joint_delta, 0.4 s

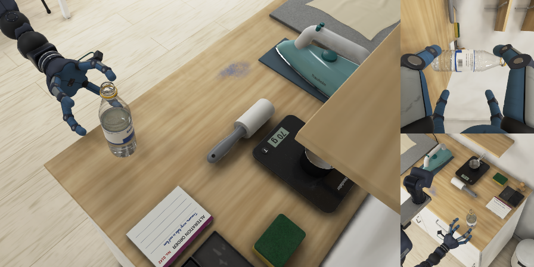R joints 5 -23 95 -4 17 44, 396 -12 1019, 100 -2 0, -1 -71 71, 128, tips 0 -72 147, 72 0 147, 0 72 146, -72 0 147. Torso joints 531. Base. Camera 851 -206 1597, -34 43 -83, 73 68 5

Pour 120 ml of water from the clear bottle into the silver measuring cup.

R474580429527491508487t500508500i492500500m500492500r508500500 B500500500
